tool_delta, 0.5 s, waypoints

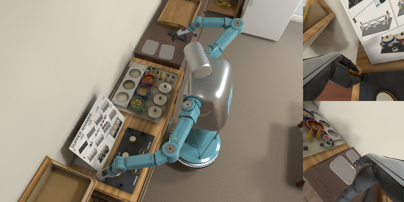R 273 1404 1546, 0 100 0, -98 0 17, 96, tips 15 -12 123, 21 106 124, 4 106 125. L -235 1517 473, 0 100 0, 96 0 27, 7, tips 15 -34 124, 24 -57 126, 7 -55 125. Base. Camera 1579, 2 82 57, 100 -3 0

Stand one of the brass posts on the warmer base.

R500500500t500500500i500500500 L500500511500500500493t502488496i499508497m500505498 B500500500
